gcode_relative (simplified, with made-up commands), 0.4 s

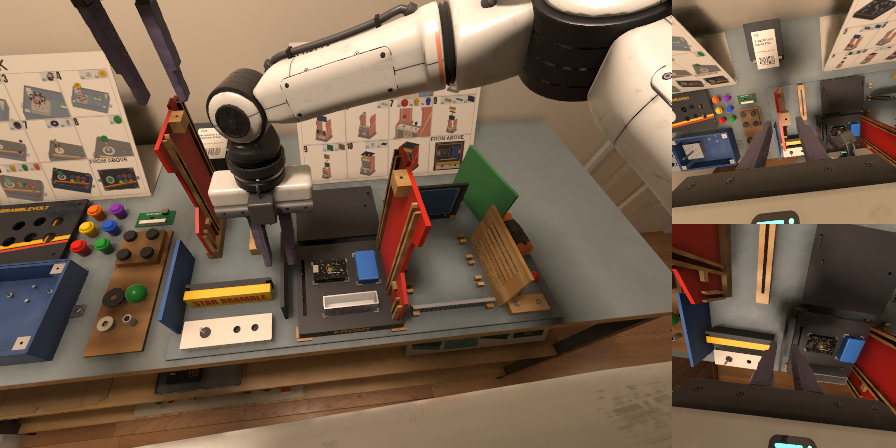R 409 49 103, -14 1 -99, -3 -100 -1, 26. L 574 178 312, 0 -1 -100, -3 -100 1, 44. Base. Head -8 54. Camera 142 -10 546, 58 -8 -81, -14 -99 0

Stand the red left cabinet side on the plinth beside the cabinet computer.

T1 G91 G1 X-3.3 Y0.8 Z-17.6 A-0.3 B0.0 C2.0 S26.1
